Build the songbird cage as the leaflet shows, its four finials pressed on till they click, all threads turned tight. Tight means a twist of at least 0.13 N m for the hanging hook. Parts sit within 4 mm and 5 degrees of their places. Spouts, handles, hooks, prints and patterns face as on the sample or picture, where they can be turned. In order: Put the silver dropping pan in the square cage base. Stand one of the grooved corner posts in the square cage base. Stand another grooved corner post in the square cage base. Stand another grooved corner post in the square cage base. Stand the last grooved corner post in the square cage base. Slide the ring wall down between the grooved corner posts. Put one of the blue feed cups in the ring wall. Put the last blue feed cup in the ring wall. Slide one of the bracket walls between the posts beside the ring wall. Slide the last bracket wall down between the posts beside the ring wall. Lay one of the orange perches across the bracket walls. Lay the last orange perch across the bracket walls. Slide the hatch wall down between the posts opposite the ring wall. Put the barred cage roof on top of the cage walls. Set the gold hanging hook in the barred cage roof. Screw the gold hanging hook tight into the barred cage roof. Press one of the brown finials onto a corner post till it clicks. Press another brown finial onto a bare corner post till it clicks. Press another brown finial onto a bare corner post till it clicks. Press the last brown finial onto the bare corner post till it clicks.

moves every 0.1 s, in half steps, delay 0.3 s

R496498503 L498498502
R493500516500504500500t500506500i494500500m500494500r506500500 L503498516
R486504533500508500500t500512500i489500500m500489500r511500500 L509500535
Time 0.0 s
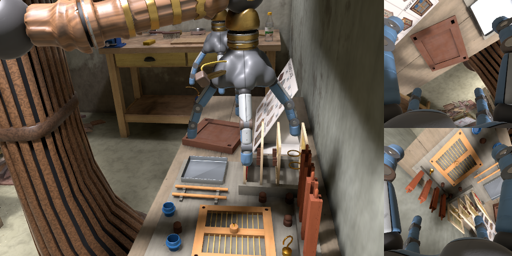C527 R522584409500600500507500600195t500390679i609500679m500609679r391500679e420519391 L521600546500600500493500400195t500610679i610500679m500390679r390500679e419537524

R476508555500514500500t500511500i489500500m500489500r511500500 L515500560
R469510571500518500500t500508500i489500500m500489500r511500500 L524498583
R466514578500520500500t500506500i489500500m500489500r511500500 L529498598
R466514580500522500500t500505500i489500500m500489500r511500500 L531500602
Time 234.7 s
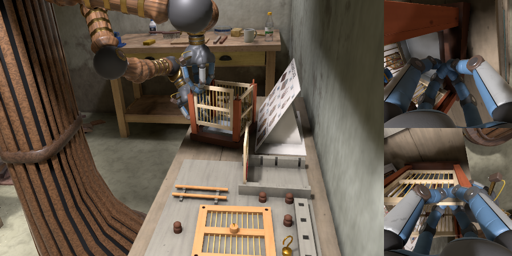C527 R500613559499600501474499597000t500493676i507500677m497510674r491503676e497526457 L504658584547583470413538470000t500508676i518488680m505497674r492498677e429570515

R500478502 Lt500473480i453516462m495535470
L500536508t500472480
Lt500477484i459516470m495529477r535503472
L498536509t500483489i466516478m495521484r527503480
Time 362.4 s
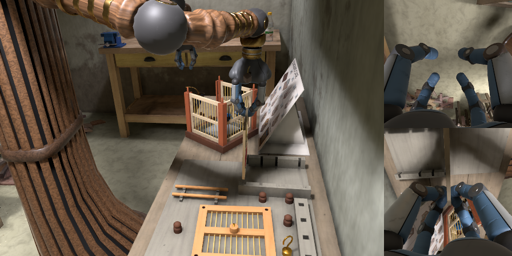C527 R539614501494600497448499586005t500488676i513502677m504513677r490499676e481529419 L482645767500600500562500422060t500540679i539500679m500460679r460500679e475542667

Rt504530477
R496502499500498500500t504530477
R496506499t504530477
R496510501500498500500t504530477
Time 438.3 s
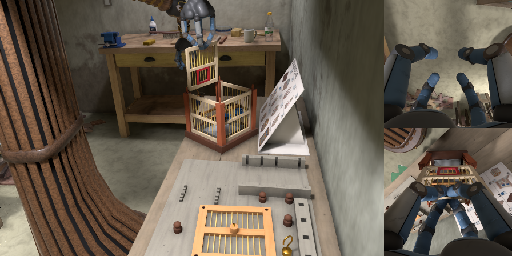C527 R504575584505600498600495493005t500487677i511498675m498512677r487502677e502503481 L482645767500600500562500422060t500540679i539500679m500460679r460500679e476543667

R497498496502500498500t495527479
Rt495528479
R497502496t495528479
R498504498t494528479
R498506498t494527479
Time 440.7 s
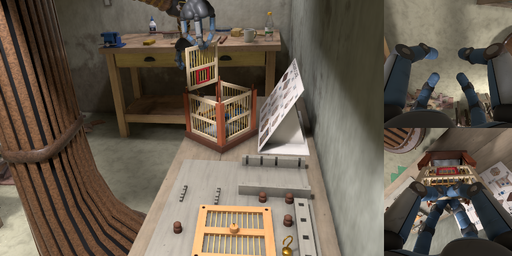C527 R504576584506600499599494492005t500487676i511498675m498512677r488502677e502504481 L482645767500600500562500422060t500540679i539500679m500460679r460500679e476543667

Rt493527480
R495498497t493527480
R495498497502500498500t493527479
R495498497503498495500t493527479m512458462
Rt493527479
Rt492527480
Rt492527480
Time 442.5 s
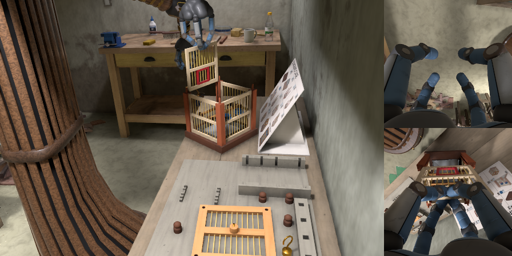C527 R504576585508600500599492492005t500487676i511498675m498512677r488502677e502505480 L482645767500600500562500422060t500540679i539500679m500460679r460500679e476543667

R498502498t492527480
R496504499t492527480
R496504499t492527480
R498504498t492527480
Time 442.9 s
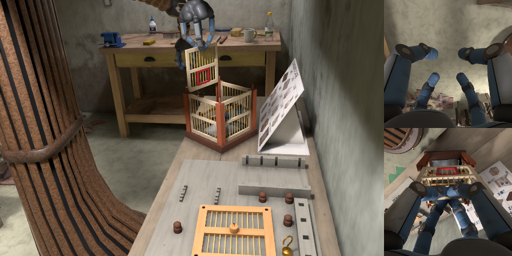C527 R504577584508600500599492492005t500487676i511498675m498512677r488502677e502505480 L482645767500600500562500422060t500540679i539500679m500460679r460500679e476543667

R498506498t492527479
R497506496t492527479
R497504496t492527479m513457461
R498502498t492527479
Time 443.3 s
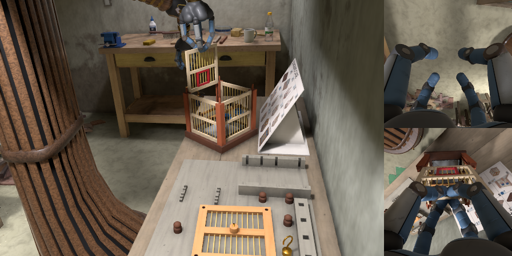C527 R504578584508600500599492492005t500487676i511498675m498512677r488502677e502506480 L482645767500600500562500422060t500540679i539500679m500460679r460500679e476543667

Rt492527479i472522477
Rt492527479
Rt492527479
R497502496t492527479
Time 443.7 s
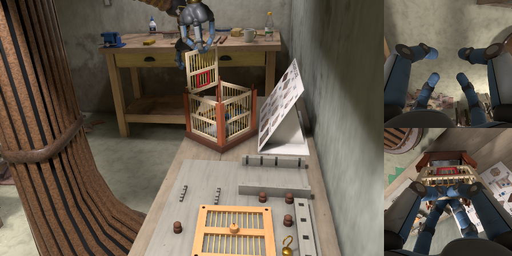C527 R504580584508600500599492492005t500487676i511498675m498512677r488502677e502507480 L482645767500600500562500422060t500540679i539500679m500460679r460500679e476543667

R497516496t492527480
R498530498t492527480e499516504
R498536498t492527480e499514504
R498534498t492527480
R498530498t492527480
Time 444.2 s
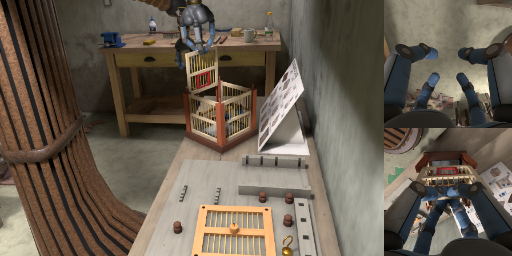C527 R504583584508600500599492492005t500487676i511498675m498512677r488502677e502509480 L482645767500600500562500422060t500540679i539500679m500460679r460500679e476543667

R497524496t492527480
R497512496t492527480
Rt492527480
Rt492527480
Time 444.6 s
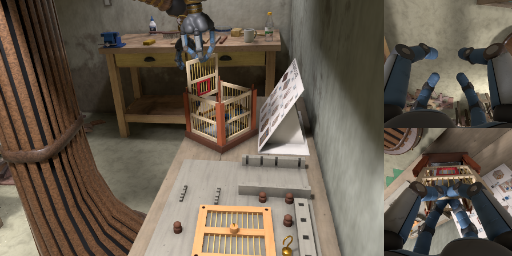C527 R504591585508600500599492492005t500487676i511498675m498512677r488502677e502512480 L482645767500600500562500422060t500540679i539500679m500460679r460500679e476543667

Rt492527480
Rt492527480
Rt492527480
R498496498t492527480
Rt492527480
Rt492527480m514457460
R498498498t492527480
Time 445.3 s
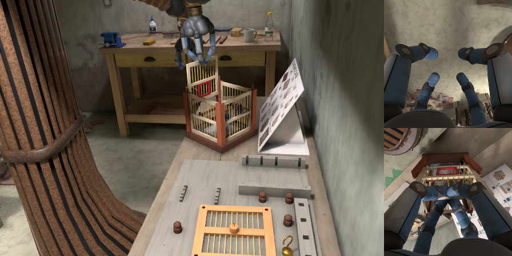C527 R504591584508600500599492492005t500487676i511498675m498512677r488502677e502512480 L482645767500600500562500422060t500540679i539500679m500460679r460500679e476543667

Rt492527480
Rt492527480
R498514498t492527480
R498534498t492527480
R497548496t492527480e497524505
R497552496t492527480e496528509
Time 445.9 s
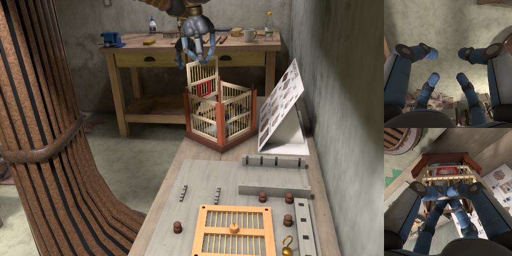C527 R504592585508600500599492492005t500487676i511498675m498512677r488502677e502513481 L482645767500600500562500422060t500540679i539500679m500460679r460500679e476543667

R498552498t492527480e495528507
R498552498t492527480
R497552496t492527480i471522477
R496552499t492527480
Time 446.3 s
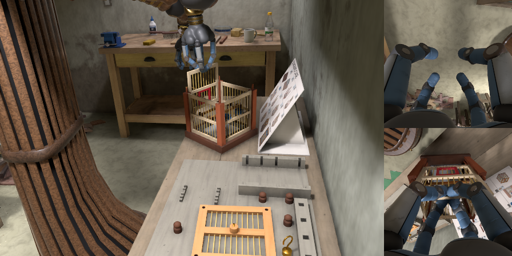C527 R504602585507600500599493492005t500487676i511498675m498512677r488502677e501519481 L482645767500600500562500422060t500540679i539500679m500460679r460500679e476543666

R498546498t492527480e494526509
R498538498t492527480e496518509
R498522498t492527480
R498508498t492527480r542480461
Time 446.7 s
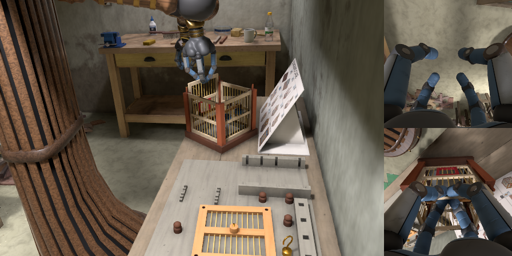C527 R504615585507600500599493492005t500487676i511498675m498512677r488502677e500525482 L482645767500600500562500422060t500540679i539500679m500460679r460500679e476543666

Rt492527480
R497498496t492527480
Rt492527480
R498500498t492527480
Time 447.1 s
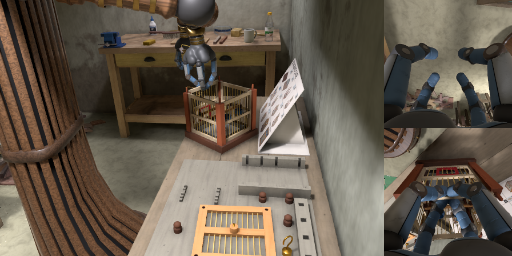C527 R504618585508600500599492492005t500487676i511498675m498512677r488502677e499527482 L482645767500600500562500422060t500540679i539500679m500460679r460500679e476543666

R498504498t492527480
R498508498t492527480
R498508498t492527479m515456459
R498506498t492527479
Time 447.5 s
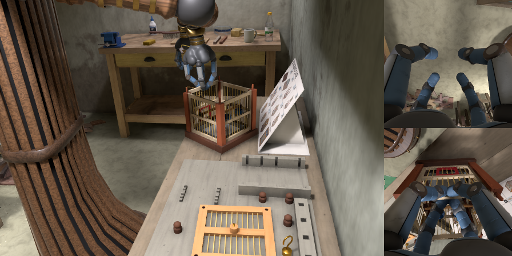C527 R504619585508600500599492492005t500487676i511498675m498512677r488502677e499527482 L482645767500600500562500422060t500540679i539500679m500460679r460500679e476543666

R498504498t492527480
R498498498t492527480
Rt492527480
Rt492527480
